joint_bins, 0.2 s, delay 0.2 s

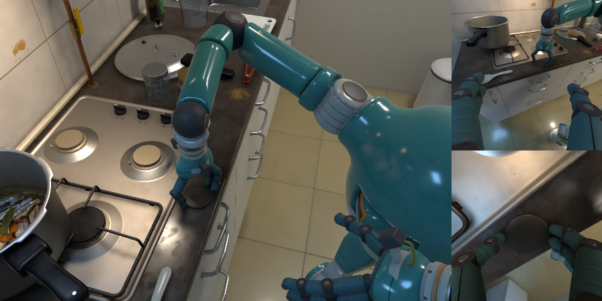R joints 129 95 -97 120 -75 82 38, 434 -302 16, 0 0 -100, -98 -20 0, 69, tips 0 -43 146, 12 43 146, -12 43 146. L joints 84 55 -1 137 -87 82 -66, 390 46 237, 34 -82 -46, -93 -37 -3, 126, tips 0 75 145, 12 -74 147, -12 -74 147. Torso joints 382. Camera 648 217 743, -34 -60 -72, -87 49 0

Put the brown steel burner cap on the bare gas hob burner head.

136 124 119 129 129 125 149 108 128 128 128 128 128 128 128 128 128 127 128 128 128 128 128 128 255 128 128 128 128 128 128 128 128 128 128
